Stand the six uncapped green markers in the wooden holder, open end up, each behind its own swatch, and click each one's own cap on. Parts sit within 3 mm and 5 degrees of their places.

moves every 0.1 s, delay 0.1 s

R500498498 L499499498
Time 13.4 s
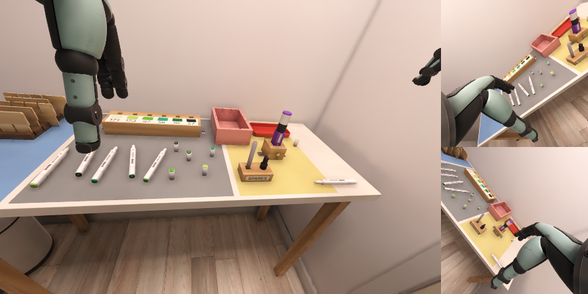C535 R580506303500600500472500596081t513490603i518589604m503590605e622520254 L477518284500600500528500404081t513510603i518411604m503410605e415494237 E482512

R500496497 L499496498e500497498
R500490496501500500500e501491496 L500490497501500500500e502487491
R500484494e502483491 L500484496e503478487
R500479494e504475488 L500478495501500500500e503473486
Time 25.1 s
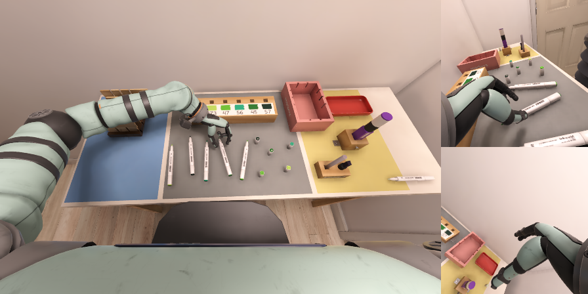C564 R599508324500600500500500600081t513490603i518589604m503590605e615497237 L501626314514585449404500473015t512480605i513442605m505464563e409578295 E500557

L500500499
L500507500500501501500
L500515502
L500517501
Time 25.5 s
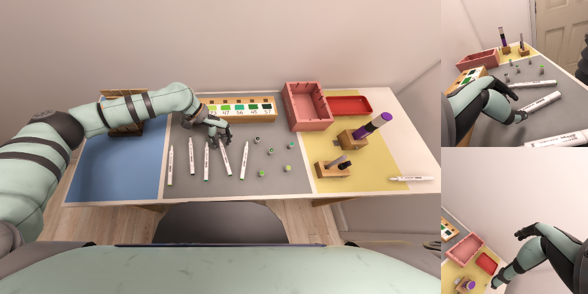C564 R599508324500600500500500600081t513490603i518589604m503590605e615497237 L501630314513585449403500474015t512480605i513442605m505464563e411580295 E500557

L500515500t500495500i500502500
L499511499t500493500i500504500
L499506499501501500500i500504500
Lt500494500i500505500
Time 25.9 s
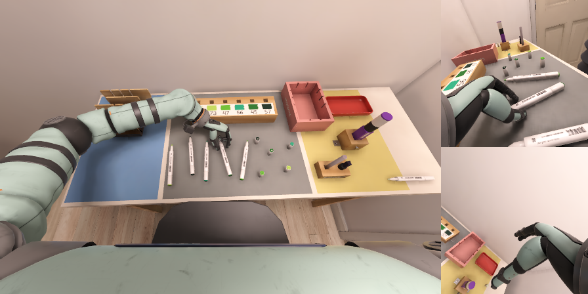C564 R599508324500600500500500600081t513490603i518589604m503590605e615497237 L501635315513585449403500475009t514476605i513445605m505464563e412582294 E500557

L500501498500500500500t499493499i500505500
Lt499493499i500505500
Lt499492499i501505500
Lt498497499i500501500
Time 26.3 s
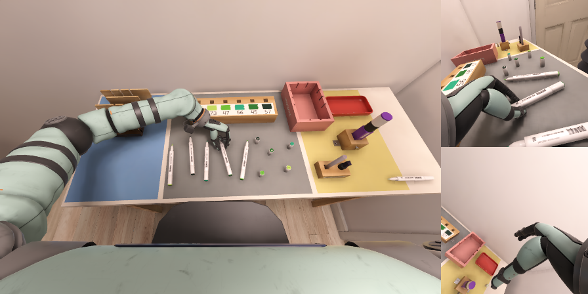C564 R599508324500600500500500600081t513490603i518589604m503590605e615497237 L501635315513585449403499475004t514473605i513449606m505464563e413582294 E500557

Lt499492497i501506498m500500499
L499500498t499487495i501510496m500500497
L499494499t500485495i502513495
L499486499m500500497
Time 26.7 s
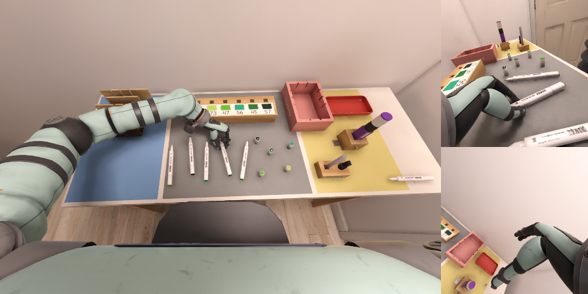C564 R599508324500600500500500600081t513490603i518589604m503590605e615497237 L501634315513585449403499475002t513471604i513449605m505463560e412582294 E500557

L499476499t501491497i502510497m500500497
L500470499501500500500t500494498i501506498
L501470502506502501500i501507498m500500497
L503473504512504502500t501492498i501508498
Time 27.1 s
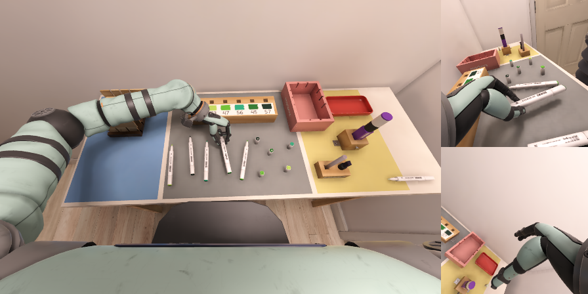C564 R599508324500600500500500600081t513490603i518589604m503590605e615497237 L501623315512587453403500476003t513472604i513449605m505463557e410576297 E500557

L504476506515504502500t501493498i501507498m500500497e500478510
L505478508517504502500i501506498
L506479510517505502500
L507479512517505502500
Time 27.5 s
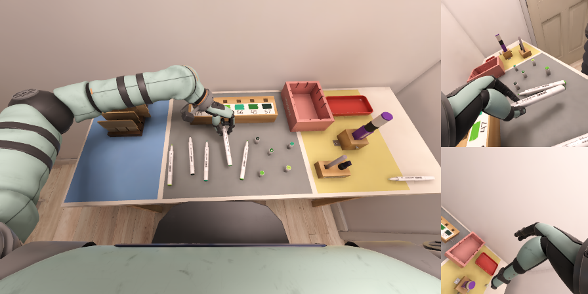C564 R599508324500600500500500600081t513490603i518589604m503590605e615497237 L503614320506597475402501482003t514472605i513449605m505463555e410566301 E500557

L508479512517504502500
L508480512518503502500
L509481513518503502500
L509481515517504501500
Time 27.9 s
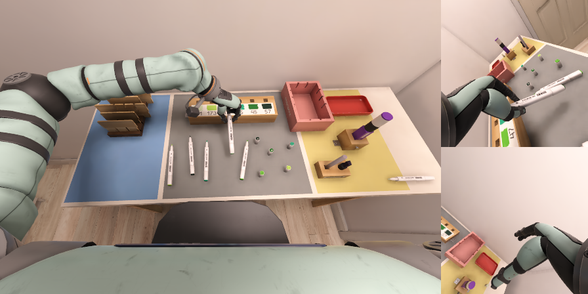C564 R599508324500600500500500600081t513490603i518589604m503590605e615497237 L507606327502600501401502488003t514472604i513449605m505463555e414560304 E500557

L510482515517504501500
L511483515518503501500
L511484516518502501500
L512484516518502501500
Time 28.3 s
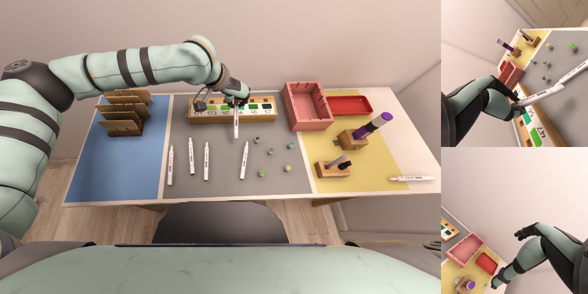C564 R599508324500600500500500600081t513490603i518589604m503590605e615497237 L512599335500596528400502494003t514472604i513449605m505463555e418556306 E500557

L513486516518502500500t501492498i501508498
L513487517518502500500t501491497i501509497m500499499
L513489517518501501500t501490497i501511497
L514491517518501501500t502488497i502512496m500499499
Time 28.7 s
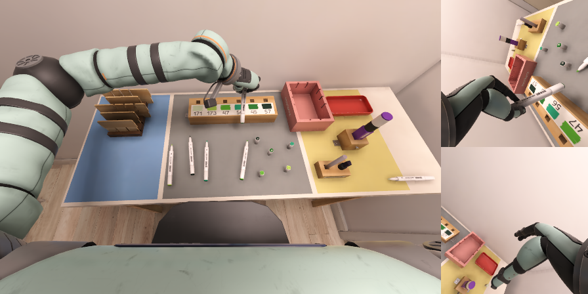C564 R599508324500600500500500600081t513490603i518589604m503590605e615497237 L519593344500585552400502497003t514471604i513449605m505462554e423556308 E500557

L515494517518501500500t501487496i502513495m500500499
L515496517518500500500i502513495
L514499516519499500500
L514502515518499501500t501486495
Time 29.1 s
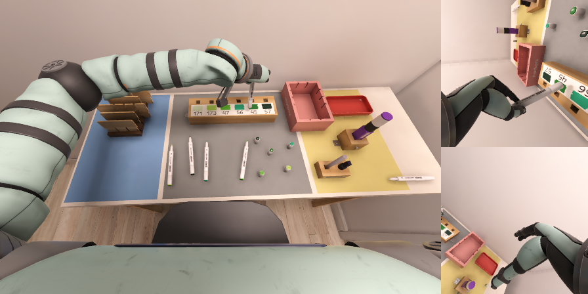C564 R599508324500600500500500600081t513490603i518589604m503590605e615497237 L526591353500568573400502498002t514471605i513450605m505462553e430561308 E500557

L512508511516498501500
L509513507514498501500
L504509503509499500500
hold
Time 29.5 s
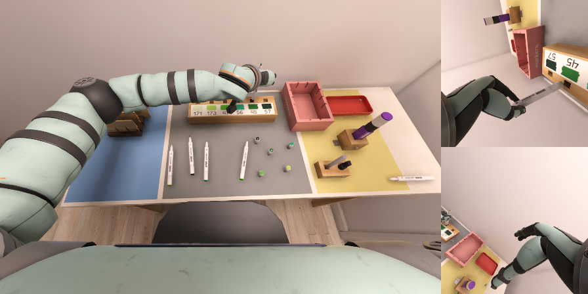C564 R599508324500600500500500600081t513490603i518589604m503590605e615497237 L530595357497552585400501496002t514471605i513449605m505462553e436569306 E500557

Lt500491497i501509497
Lt500495498i501506498
L500499499m500500501
L500499499
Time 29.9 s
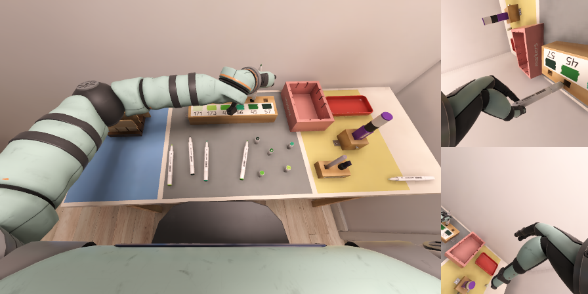C564 R599508324500600500500500600081t513490603i518589604m503590605e615497237 L530595357497552585400501496003t514472604i513449605m505462553e436569306 E500557

L499499499500501501500
L498499500498503502500
L497500501498503502500
L497502501499502501500
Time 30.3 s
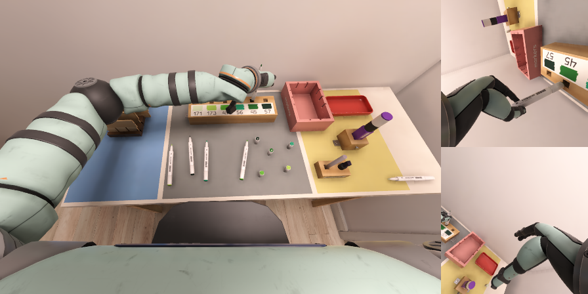C564 R599508324500600500500500600081t513490603i518589604m503590605e615497237 L530596358499554584400499499003t514472604i513449605m505462554e435567307 E500557

L498503500
L499503499
L499504499
L499504499
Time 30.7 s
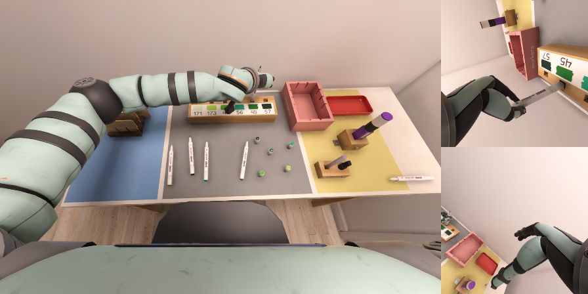C564 R599508324500600500500500600081t513490603i518589604m503590605e615497237 L529598358499554584400499500003t514472604i513449605m505462554e435568307 E500557

L499503499
hold
hold
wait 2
L499504498
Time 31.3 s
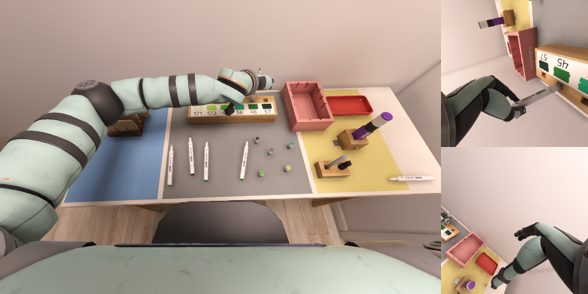C564 R599508324500600500500500600081t513490603i518589604m503590605e615497237 L529599358499554584400499500003t514472604i513449605m505462554e435569306 E500557

L499511498
L499516499
L499517499
L499513499
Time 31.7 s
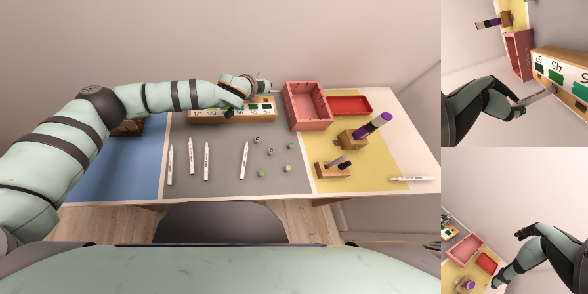C564 R599508324500600500500500600081t513490603i518589604m503590605e615497237 L529605358499554584400499500003t514472604i513449605m505462554e436573305 E500557

L499507499
L499503499
hold
hold
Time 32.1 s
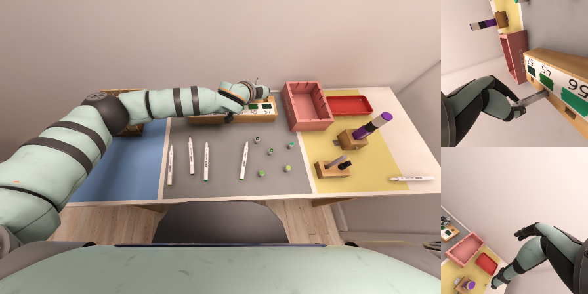C564 R599508324500600500500500600081t513490603i518589604m503590605e615497237 L529609358499554584400499500003t514472604i513449605m505462554e436575304 E500557

hold
Lt500497499i500503499
Lt501500500i500501500
Lt500501500i500499500
Lt500502500i500498500
L499497499t500502500i500498500
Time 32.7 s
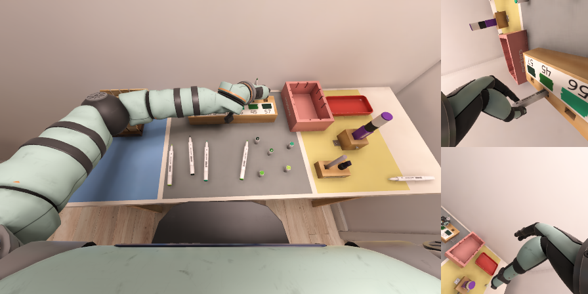C564 R599508324500600500500500600081t513490603i518589604m503590605e615497237 L529609358499554584400499500006t515474605i513448605m505462554e436575304 E500557

L499496498t500503500i500497500
L499495494t499505500i500495500m500500502
L499493488t499505500m500502504
L499490482i500497500m500502504
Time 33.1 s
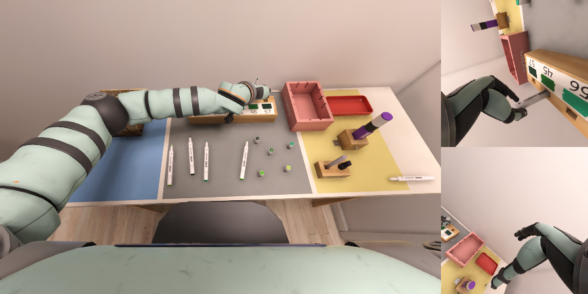C564 R599508324500600500500500600081t513490603i518589604m503590605e615497237 L530607355499554584400499500012t514478605i513443605m505463556e435575304 E500557

L499488480t499502500i500498500m500500505
L499491487m500499505
L499496495m500500502
Lm500500502
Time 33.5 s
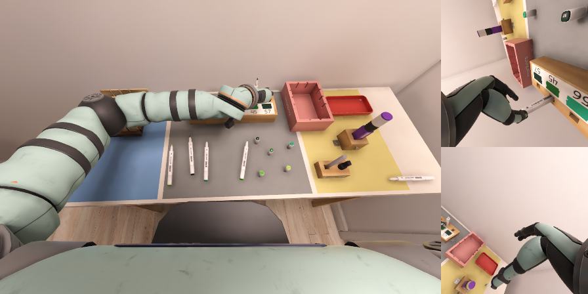C564 R599508324500600500500500600081t513490603i518589604m503590605e615497237 L530604350499554584400498500015t513480605i513441605m505464561e434575304 E500557

hold
hold
L500496493496499500500
L501492486491497500500
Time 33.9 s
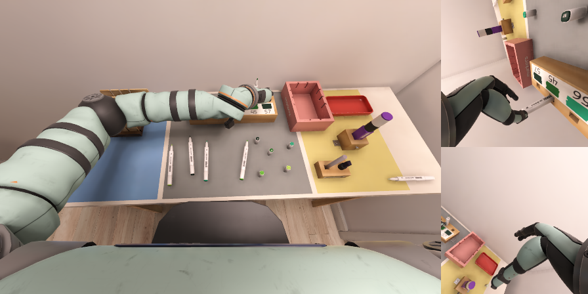C564 R599508324500600500500500600081t513490603i518589604m503590605e615497237 L530604349499556583400498499015t513480605i513441605m505464562e435575304 E500557

L500492486487496500500e505488505
L498497489484495500500
L495501490482495499500
L492502489482496499500
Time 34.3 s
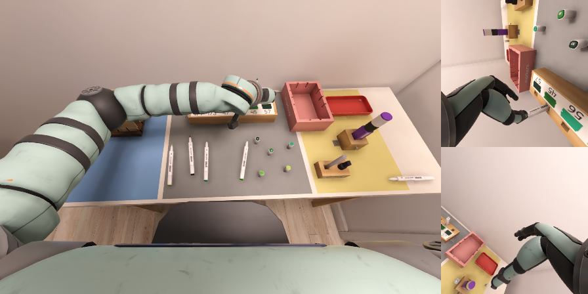C564 R599508324500600500500500600081t513490603i518589604m503590605e615497237 L529604344494574567400498493015t513480605i513441605m505464562e436571306 E500557

L489504488482497499500
L486506487482497498500
L482507486482498498500
L479508484482498498500
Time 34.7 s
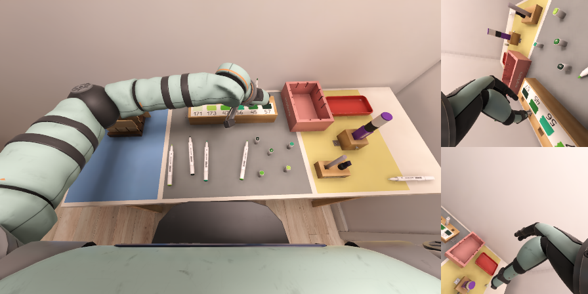C564 R599508324500600500500500600081t513490603i518589604m503590605e615497237 L523607337493589545401498489015t513480605i513441605m505464562e431570305 E500557

L476509482482499498500
L474510481481500498500
L471511480481500498500
L468511479482501497500
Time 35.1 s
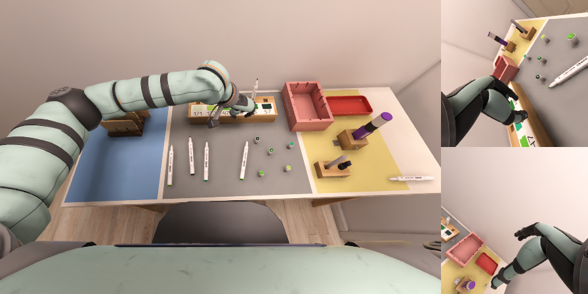C564 R599508324500600500500500600081t513490603i518589604m503590605e615497237 L512613328496598518401498489015t513480605i513441605m505464562e420571303 E500557

L466512478482502497500
L464513477482503498500
L463513477481503499500
L464514477482504499500
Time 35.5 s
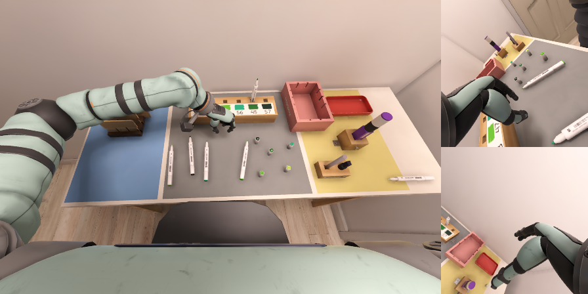C564 R599508324500600500500500600081t513490603i518589604m503590605e615497237 L498618318500600491400499492015t513480605i513441605m505464562e406573296 E500557

L469515480484505499500
L476517485486505499500
L485512491490503499500
hold
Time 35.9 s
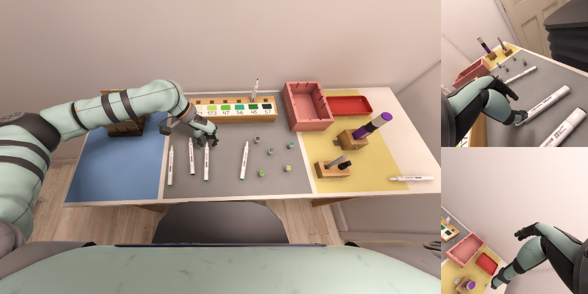C564 R599508324500600500500500600081t513490603i518589604m503590605e616497237 L487625311501596471400501499015t513480605i513441605m505464562e400576291 E500557

L499500499
hold
L499499499
hold
L499499499
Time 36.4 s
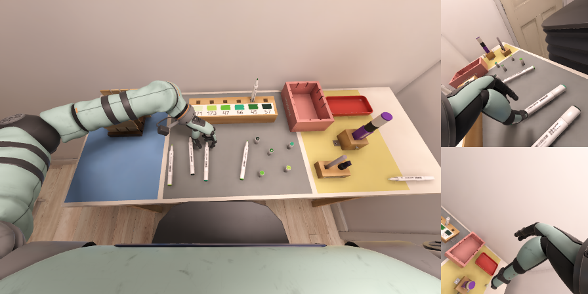C564 R599508324500600500500500600081t513490603i518589604m503590605e615497237 L487625311501595470400500499015t513480605i513441605m505464562e400576291 E500557

L499500499
hold
hold
L500507499500500501500
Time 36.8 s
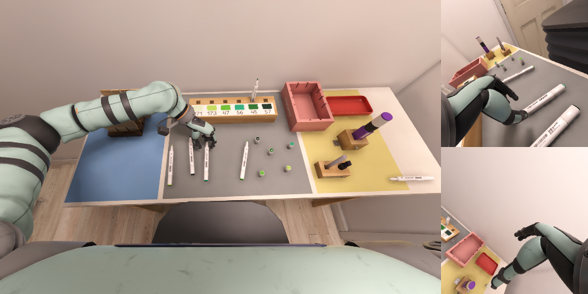C564 R599508324500600500500500600081t513490603i518589604m503590605e615497237 L487626311501595470400500499015t513480605i513441605m505464562e400576291 E500557

L501516499
L501518499
L500515499t500497500i500502500
L499511499t500495500i500505500
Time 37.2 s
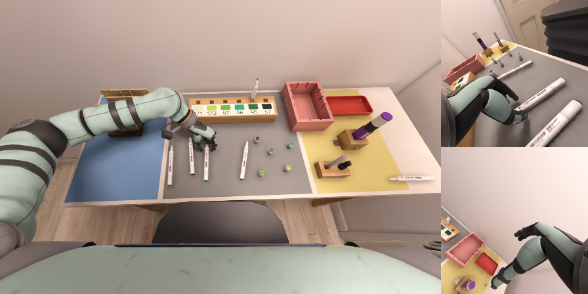C564 R599508324500600500500500600081t513490603i518589604m503590605e615497237 L487633310500595470400500499014t513480605i513441605m505464562e402580290 E500557

L499506499t500495500
Lt500495500i500505500
Lt499495500i500505500
Lt499495500i500505500
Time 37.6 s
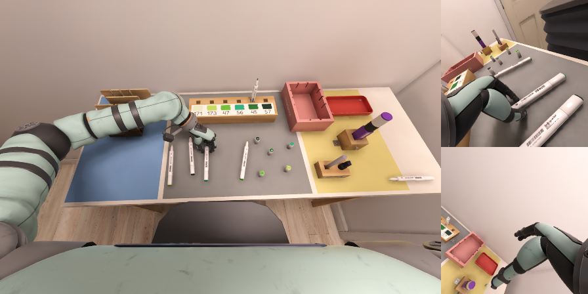C564 R599508324500600500500500600081t513490603i518589604m503590605e616497237 L487635311500595470400499499007t513475605i513447605m505464562e402581290 E500557

L500500499t499494500i500505500
Lt499493499i500506500
Lt499494498i500503499
L500499499t500489496i501508497m500500499
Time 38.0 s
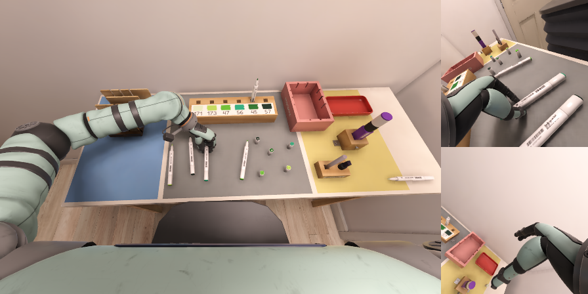C564 R599508324500600500500500600081t513490603i518589604m503590605e616497237 L487635311500595470400499499004t513474606i513451606m505464562e402581290 E500557

L500493499t500484495i502512495m500500497
L499485499t500487496
L499476499t500492498i501508497m500500497
L499470499501500500500t501494498i501507497m500500497
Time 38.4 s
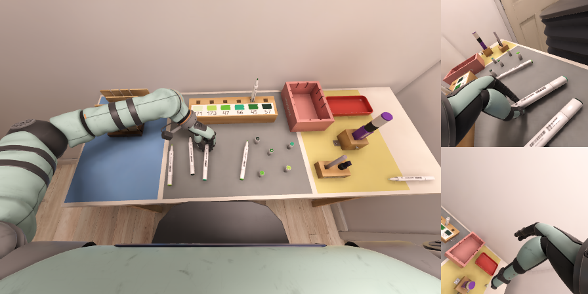C564 R599508324500600500500500600081t513490603i518589604m503590605e615497237 L487629311500596470400499499003t513472605i513450606m505463559e401578290 E500557

L501468504506501499500i501507498
L503469510512502499500t501493498m500500497
L505469515515503499500i501506498
L507468518517502498500
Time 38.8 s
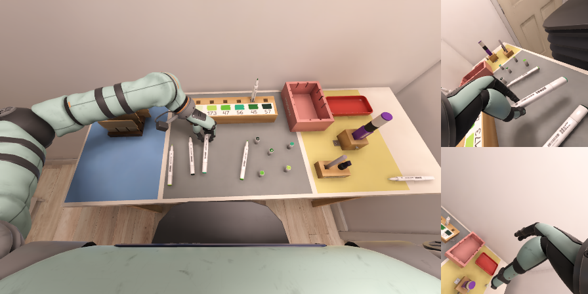C564 R599508324500600500500500600081t513490603i518589604m503590605e615497237 L489616315500599486400500501003t513473605i513450606m506463556e400570293 E500557

L509468519518502498500
L510470520518501498500
L511472521517501498500
L511475520517500499500i501507498m500499499
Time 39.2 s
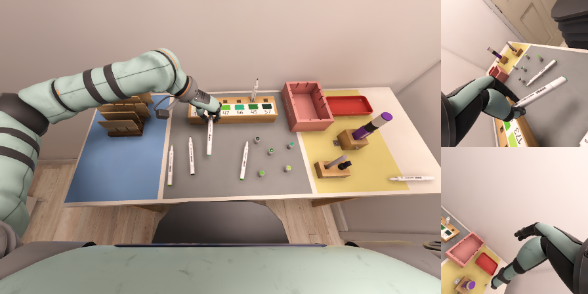C564 R599508324500600500500500600081t513490603i518589604m503590605e615497237 L493603326503599512400502504003t513473605i513450605m506463555e401565297 E500557

L512478520518500499500
L513480519518500499500
L513483518518499499500
L513485518518499499500t501491497i501509497m500500499
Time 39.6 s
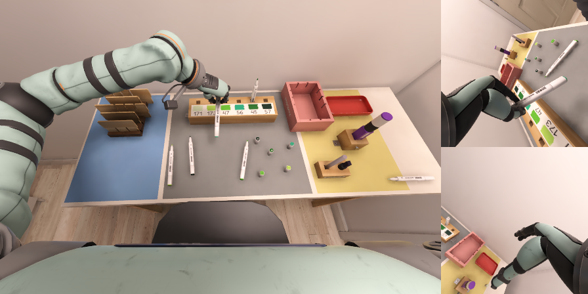C564 R599508324500600500500500600081t513490603i518589604m503590605e615497237 L499595336504592538400502504004t513473605i513450605m506462555e406563300 E500557

L513488518518499499500t502490497i502510497
L513491517518499499500t502488497i502511496m500500499
L513493515518498500500t502488496i502513495m500500499
L513495515518498500500t501486496i502514495e515517501
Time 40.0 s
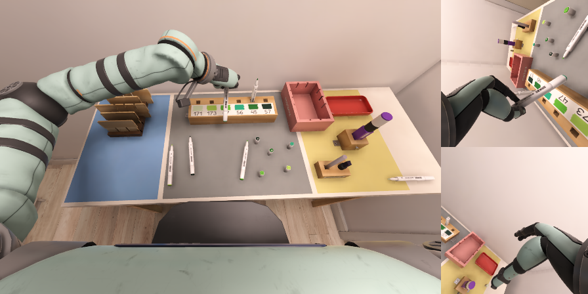C564 R599508324500600500500500600081t513490603i518589604m503590605e615497237 L505590344503579561400502503003t513472605i513450605m506462554e411565301 E500557

L513498514518498500500
L513500513518498500500
L512501512518498500500
L512503510518498501500
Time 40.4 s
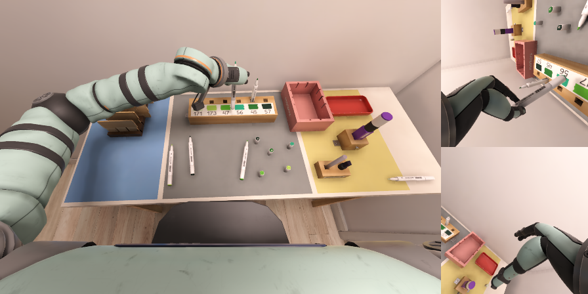C564 R599508324500600500500500600081t513490603i518589604m503590605e615497237 L511590352501560580400501500003t513472605i513450605m506462553e418574301 E500557

L511507509518497501500
L510509508518497501500
L508512506517498501500
L506513504515498501500
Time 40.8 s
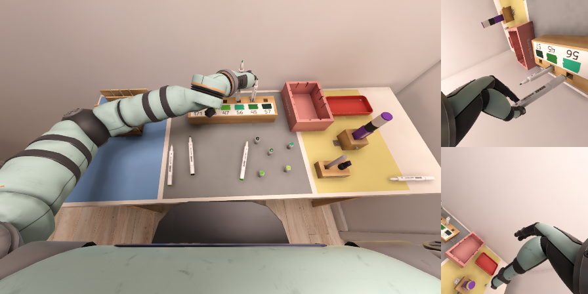C564 R599508324500600500500500600081t513490603i518589604m503590605e615497237 L516593356497537593400500497003t513472605i513450605m506462553e424584298 E500557

L503509501509499501500
Lt501488496i502513495
Lt501492497i501509497
Lt501494498i501506498
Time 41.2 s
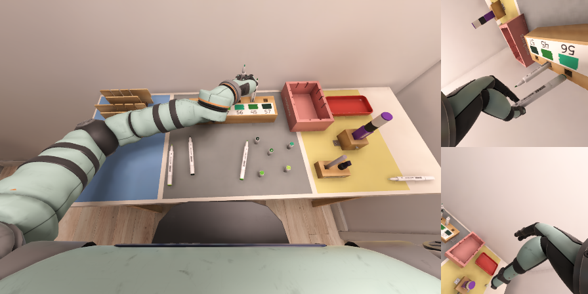C564 R599508324500600500500500600081t513490603i518589604m503590605e615497237 L517596357496529595400499496003t513472605i513450605m506462553e426587296 E500557

Lm500500501
L498499500498501498500
L497500502496502497500
L498501501496502498500
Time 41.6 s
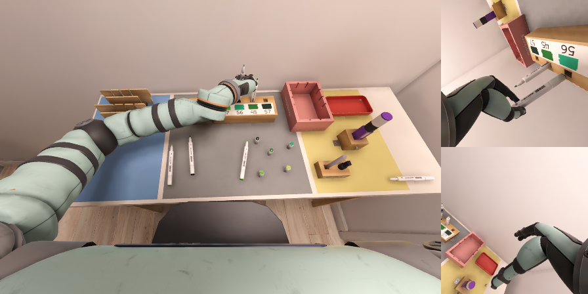C564 R599508324500600500500500600081t513490603i518589604m503590605e615497237 L517596357498532595400501497004t513473605i513450605m506462554e424586296 E500557

L499502500
L499503499
L499504499
L499504499
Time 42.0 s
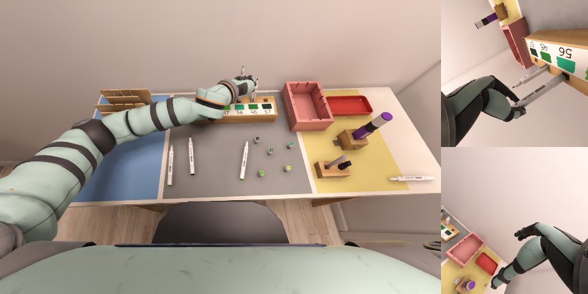C564 R599508324500600500500500600081t513490603i518589604m503590605e615497237 L517598358499534594400501498004t514473605i513450605m506462554e424587296 E500557

L499504499
L499502499
hold
hold
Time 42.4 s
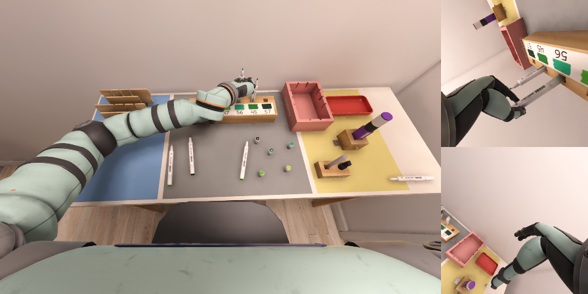C564 R599508324500600500500500600081t513490603i518589604m503590605e615497237 L517600358499534594400501498004t514473605i513450605m506462554e424587295 E500557

hold
hold
hold
L499498498
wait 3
L499505499
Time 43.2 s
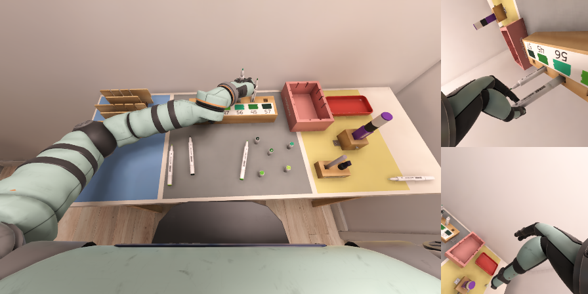C564 R599508324500600500500500600081t513490603i518589604m503590605e615497237 L517600357499534594400501498004t514473605i513450605m506462554e424588295 E500557

L499512499
L500515499
L499517499
L499514499
